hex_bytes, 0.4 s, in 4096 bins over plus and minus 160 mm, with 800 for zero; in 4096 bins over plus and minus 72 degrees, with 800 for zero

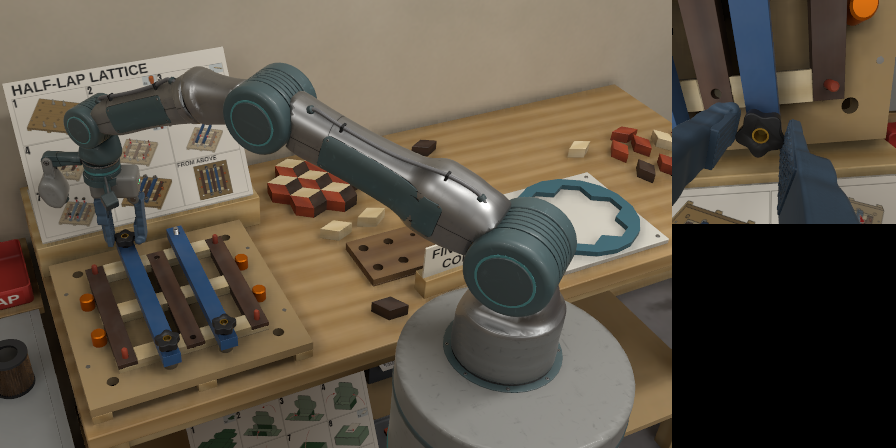R -388 980 1237, 0 100 0, -100 0 -5, 39. Base. Camera 1077, 1 60 80, 100 -2 0

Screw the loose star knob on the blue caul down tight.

7F28057FF80480084AA8B800800800
